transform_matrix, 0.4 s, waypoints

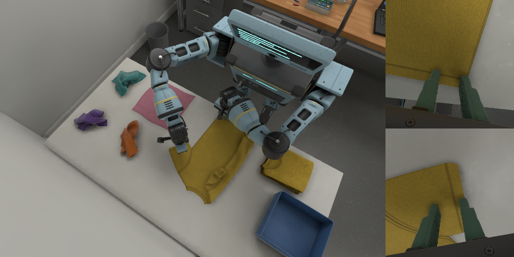R 542 -195 823, 0 0 -100, -61 -79 0, 28. L 261 -97 823, 0 0 -100, -10 -99 0, 28. Base. Camera 830 57 1898, -35 -22 -91, -53 84 1
right matrix: 0.791 -0.611 0.000 0.542 -0.611 -0.791 0.001 -0.195 -0.001 0.000 -1.000 0.823; gripper: 0.028
left matrix: 0.995 -0.100 -0.005 0.261 -0.100 -0.995 -0.002 -0.097 -0.005 0.002 -1.000 0.823; gripper: 0.028
base: 0.000 0.000 0.000

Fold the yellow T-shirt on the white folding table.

right matrix: 0.792 -0.611 0.000 0.542 -0.611 -0.792 0.001 -0.194 -0.001 -0.001 -1.000 0.815
left matrix: 0.995 -0.100 -0.005 0.261 -0.100 -0.995 -0.001 -0.097 -0.005 0.002 -1.000 0.816
